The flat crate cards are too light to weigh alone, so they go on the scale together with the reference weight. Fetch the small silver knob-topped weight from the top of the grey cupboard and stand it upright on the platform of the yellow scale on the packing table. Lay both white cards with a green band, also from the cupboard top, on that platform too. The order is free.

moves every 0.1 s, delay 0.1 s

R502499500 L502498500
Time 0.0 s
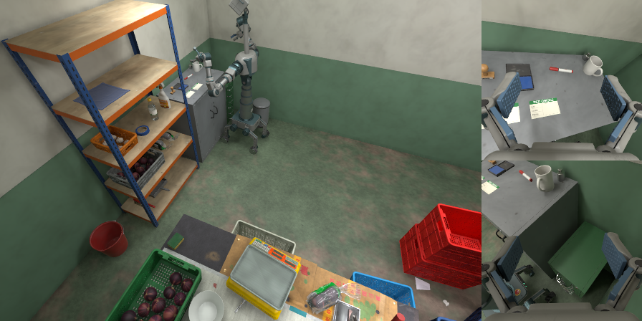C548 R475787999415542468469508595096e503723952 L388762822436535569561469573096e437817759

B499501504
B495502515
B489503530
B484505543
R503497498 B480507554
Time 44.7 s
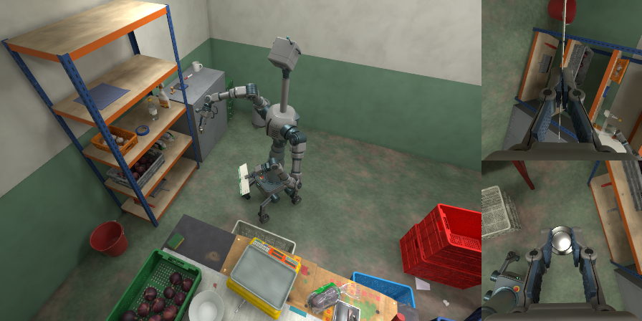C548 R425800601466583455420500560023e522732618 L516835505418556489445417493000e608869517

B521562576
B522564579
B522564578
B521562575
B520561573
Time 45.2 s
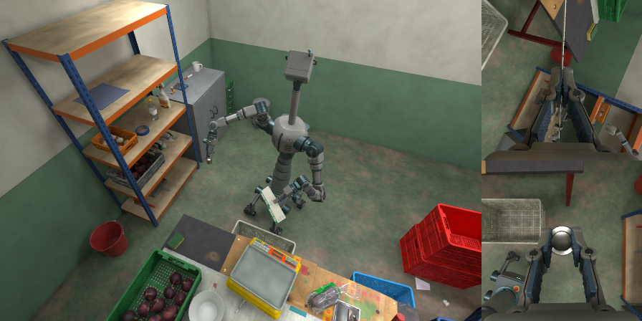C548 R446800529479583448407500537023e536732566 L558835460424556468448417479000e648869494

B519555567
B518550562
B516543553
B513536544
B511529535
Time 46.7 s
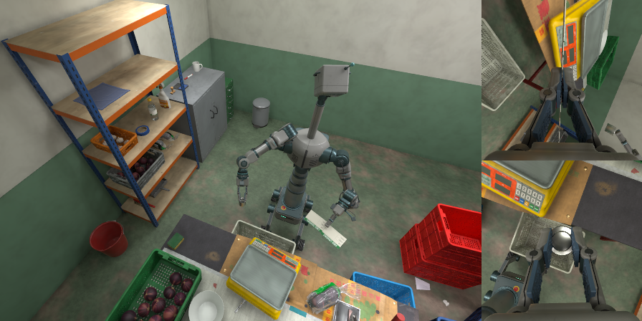C548 R504800444499583444400500502023e571732514 L633835419440556443459417462000e701869482

hold
hold
R502497495 L495495497500499500500
R505497487500499500500 L490491491500498500500
R508497474500497500500 L482486483500497500500
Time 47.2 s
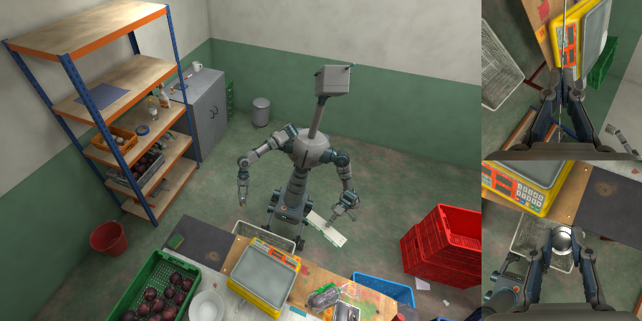C548 R504800444499583444400500502023e571732514 L633835419440556443459417462000e700869481

R511497464500496500500 L476482477499496500500
R513497459499496500500e493516482 L472479473499496500500
R515496457499496500500e491517482 L471478472499495501500
R515495456499496500500e489520480 L471476472499495501500
R514495457499496500500e486523479 L471476472499495501500
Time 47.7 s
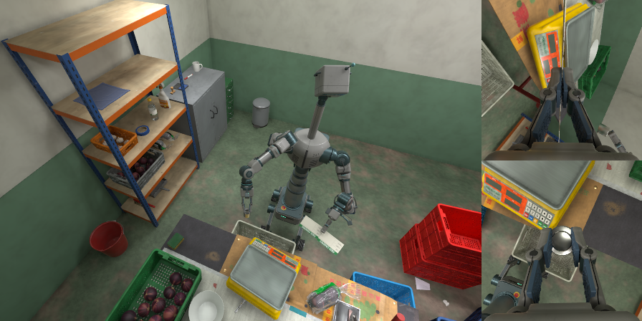C548 R510800425502583444400500496023e569740505 L622827406444556439462417459000e686861466

R514495456499496500500e483526479 L470477472499495501500e478472473
R514495457499496500500e482532477 L470477472499495501500e481470476
R514495458498496500500e481539474 L471476472499495501500e481467477
R513496462498497500500e475542477 L470477472499495501500e481466480
R510497472499497500500e473536483 L470477472499495500500e481464481
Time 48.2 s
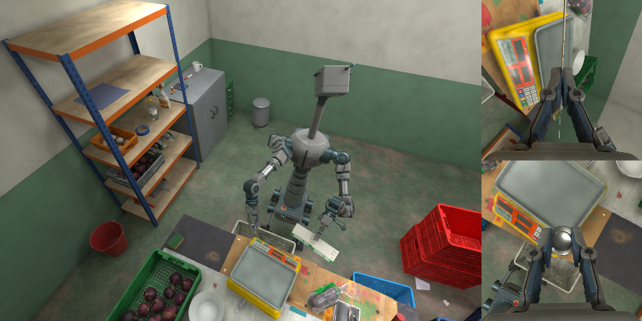C548 R518799397507583445401500488023e562755494 L604815388450555433467417456000e674845452

R507497484e474529489 L470477473499495500500e485458482
R503497495499499500500 L472477475499495501500e488458483
L475479477499496501500e486462488
L481483482499497501500e485471493
L488489490e490481496
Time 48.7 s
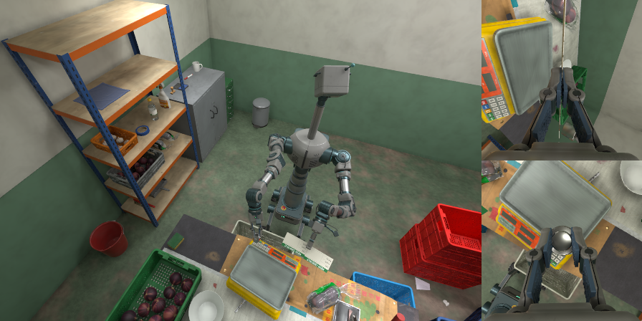C548 R521799387508583445401500485023e554765489 L590805373457555429471417453000e665824443

L494493496500499501500e495489498
hold
hold
hold
L500498502
hold
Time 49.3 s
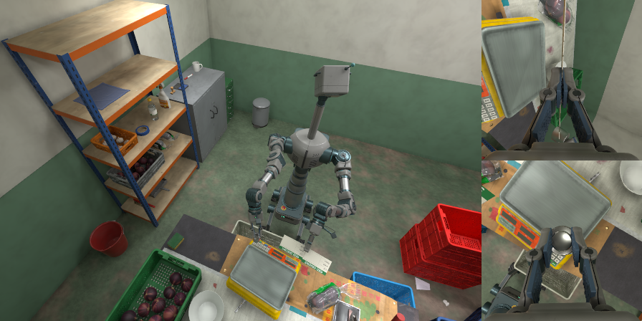C548 R521799387508583445401500485023e554765489 L585802368458555428473416453000e663818442

R501497505
R501497506
hold
hold
hold
L500499502
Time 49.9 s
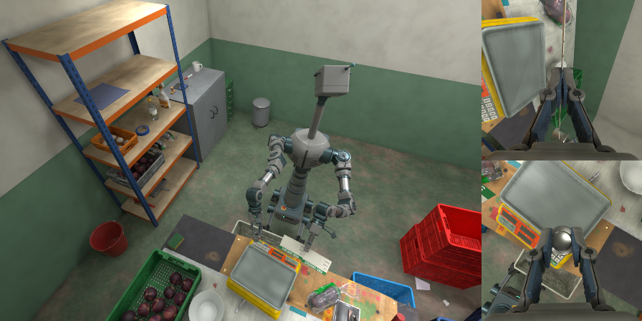C548 R521798388508583445401500485023e555765489 L585802368458555428473416453000e663818442

R500503503e492511497 L500504502e498505499
R500512503500500500500e494518496 L500512501e498514498
R500521502e497523495 L500521500e498522497
R501525501e500524494 L500526500e498526497
R501523503500500500500e501523495 L500525501500500500500e498526497
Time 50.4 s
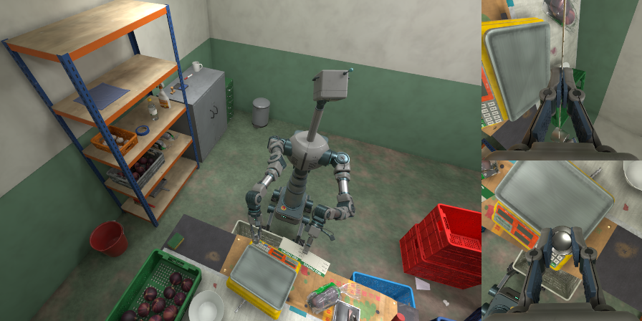C548 R521807388508583445401500485023e556769488 L585810368458555428473416452000e664824441

R501520504e501523495 L500522502e498525496
R500516504e500522495 L500517503e497523496
R501516504e500521495 L500516503e497522496
R501511504e499518496 L500512502e497519495
R501503504499500500500e498514497 L501504503499500500500e496514495
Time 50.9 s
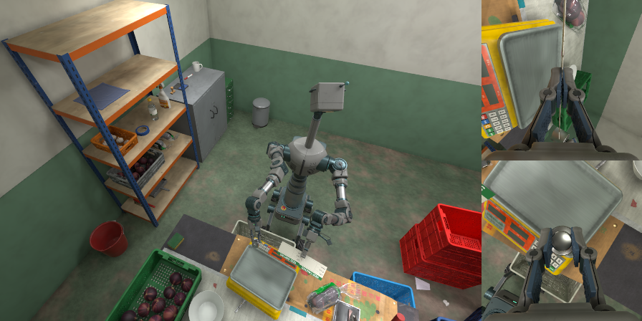C548 R521819388508583445401500485023e560779486 L585822368458555428473416452000e664839439

R501496504 L501497503
hold
R500495504
hold
hold
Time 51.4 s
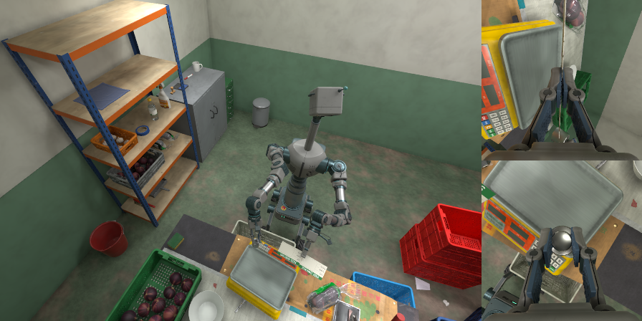C548 R522819388508583445401500485023e561781486 L585822368458554427473416453000e663842437

hold
hold
hold
R500505501 L497501499
R499515499 L493506494499500500500
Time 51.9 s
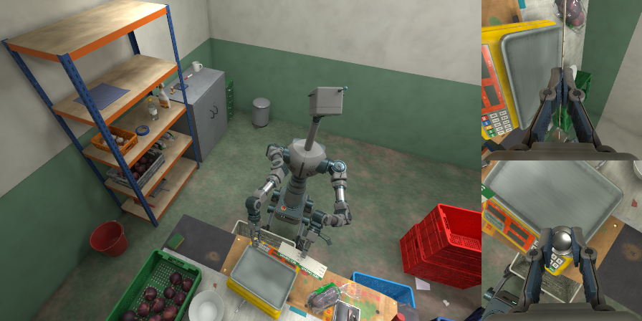C548 R521819388508583445401500485023e561781486 L585823368458554427473416453000e663842437

R499527495 L488512488499500501500e493501501
R498534493 L483516483498500501500e493496499
R498537494 L481518480498500501500e489496500
R497535496 L481520479498500501500e483499502
R498529498 L480519479498500501500e481497504
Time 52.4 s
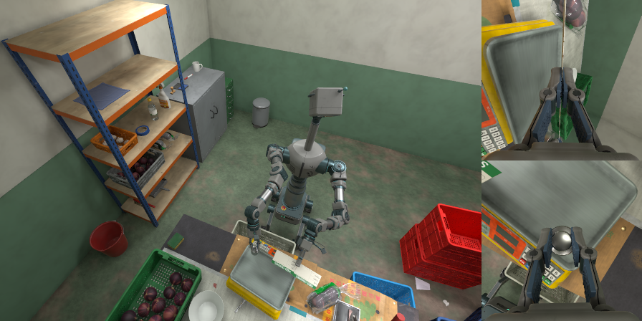C548 R521836384508583445401500485023e560789483 L578831360458553426473415454000e659841437

R499523501 L480519479497500502500e481491501
R500516502 L480519480e479491503
R501510503 L483518482498500501500e477490504
R500505503 L487512487e481488504
R500502503 L492506493498500501500e485491502
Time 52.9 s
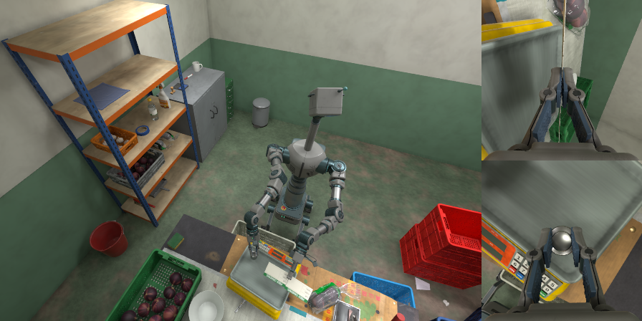C548 R520849383508583445401500485023e560795481 L566844346457550425475413457000e650837439

L497502498
L500499501
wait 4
L501497502
hold
hold
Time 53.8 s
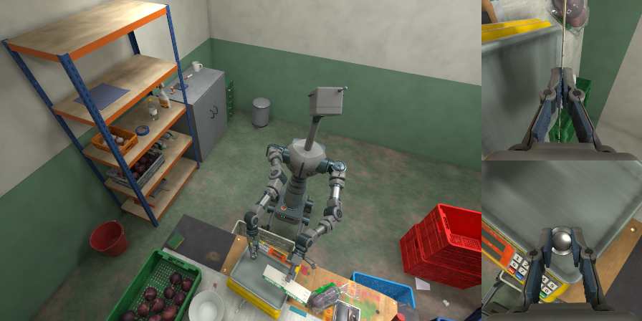C548 R520850383508583445401500485023e560795480 L565845345456548424476412458000e647835439

L501498503
hold
hold
R500497503
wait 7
R500497503500500500533
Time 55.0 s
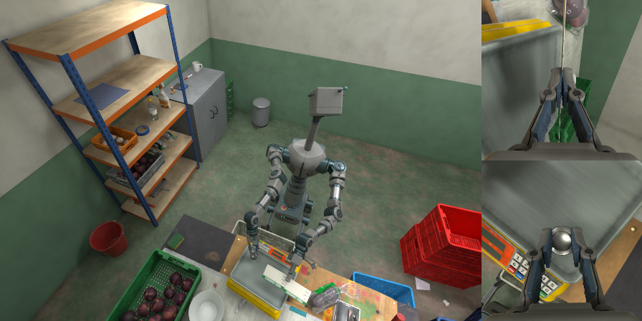C548 R520850383508583445401500485023e560795480 L565845345456548424476412458000e647835439

R500498503
hold
R501500502
hold
R501496503 L497499503
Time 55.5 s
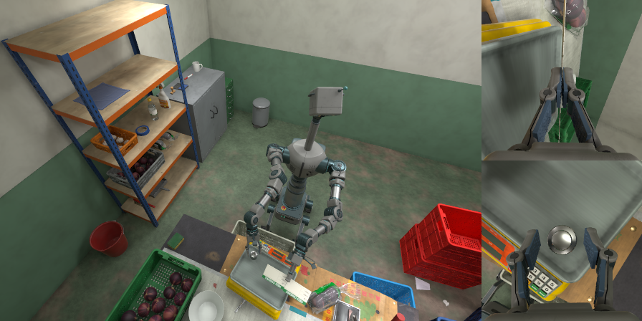C548 R520850383508583445401500485056e560795480 L565845345456548424476412458000e647835439

R500490505 L491500506
R500490506 L491499507
Re492498501
hold
R499492505499500500505e492494503 L495500504
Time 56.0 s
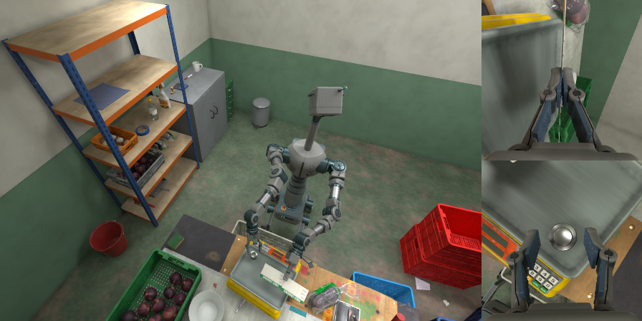C548 R520847384509583445401500485056e560792481 L562845346456548424476412458000e645835440

R500482514e499484506 L481502511e483492504
R498469523500500500506e503472512 L469503517e475487507
R499465533e505465517 L466502519e470485510
R499466538500500500505e508466519 L466504520e468487512
R500467539e511470520 L467505519e465487515
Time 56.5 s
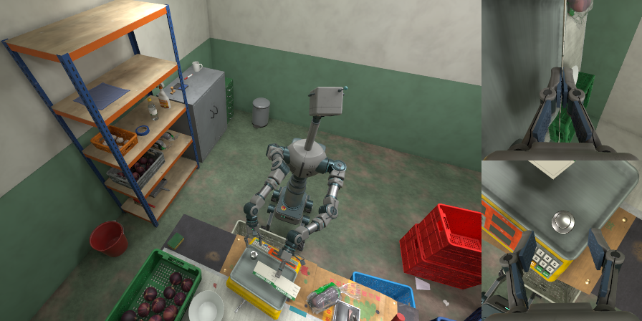C548 R519838391508583444401500485066e563778488 L553847351456548424476412458000e637831442

R500467539501500500503e512474519 L471506516e466489517
R500467539e511478519 L480508513e472495515
R500470535e508482517 L488510510501500500500e480498512
R500477526 L493512508e485501510
R500486516 L497510505
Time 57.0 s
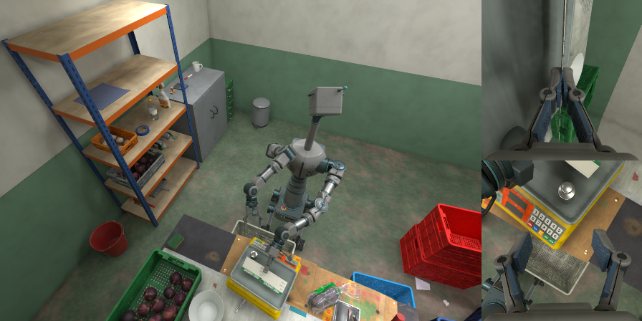C548 R519821411508582444401500485075e571762501 L537852358456548424476412458000e624827448

R501493508 L499507504
R501497503 L501505504
hold
hold
hold
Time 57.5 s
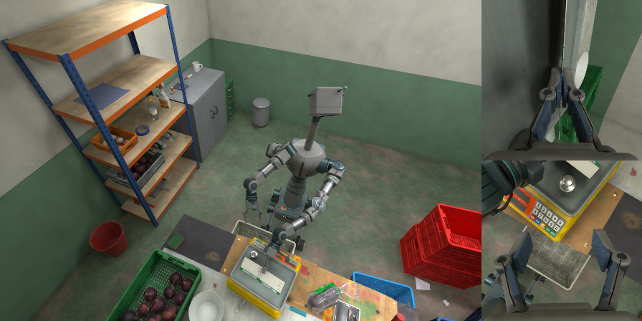C548 R519816417508583445401500485075e573759503 L535857359457549424476413458000e622828450

hold
hold
R501498500
R501498499
R501499499
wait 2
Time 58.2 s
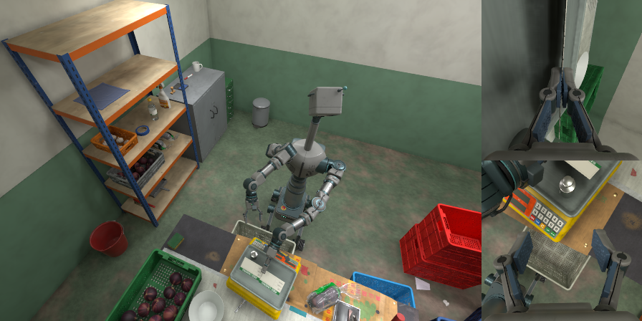C548 R519817417508583445401500485075e572760503 L534857359457549424476413458000e622828450

hold
L503498503500500500510
hold
hold
hold
L503498503
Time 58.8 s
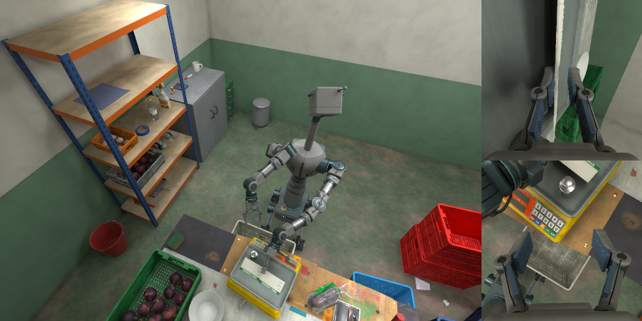C548 R519817417508583445401500485075e572760503 L535857359457549424476413458016e622828450

L504499505
L506500509
L509500512
L510498515
L512495517
